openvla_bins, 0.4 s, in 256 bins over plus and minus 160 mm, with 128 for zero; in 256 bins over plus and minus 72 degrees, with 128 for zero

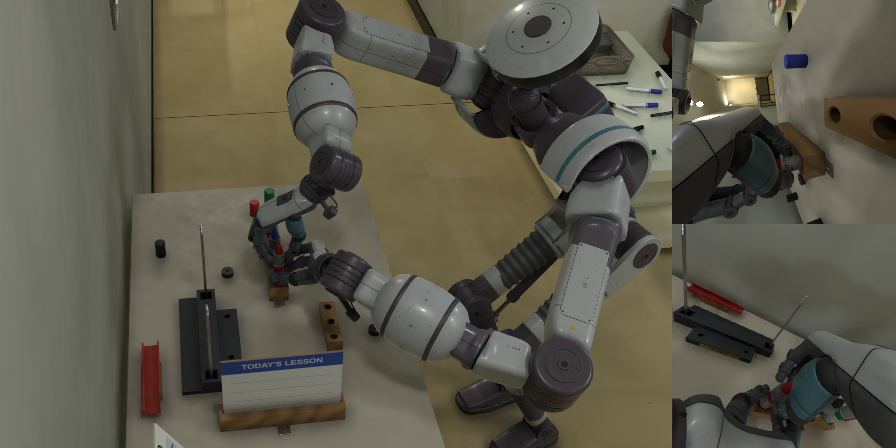R -125 63 1945, -4 78 63, -100 -8 4, 25, tips 22 35 153, 34 79 155, 9 81 154. L -124 105 1975, -84 24 49, -27 59 -76, 16, tips 21 -40 153, 34 -78 154, 9 -76 154. Base. Camera 1384, 4 -78 -62

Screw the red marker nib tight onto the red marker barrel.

129 127 128 131 69 82 74 128 127 128 127 130 128 128 129 128 128 128 128 128 128 128 3 128 128 128 128 128 128 128 128 128 128 128 128
